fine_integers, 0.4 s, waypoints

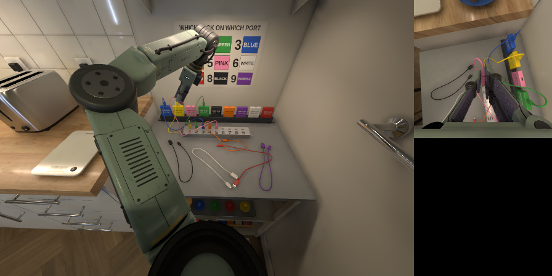R 800 130 225, 5 48 -87, 98 -20 -5, 7. Base. Head 1 45. Camera 237 1 529, 71 1 -70, 1 -100 0
80042,12971,22493,-21299,-17245,-5024,682,0,0,0,99,7774

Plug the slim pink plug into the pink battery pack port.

87671,9267,21361,-17380,-14072,-10147,0,6,6,4,81,7775
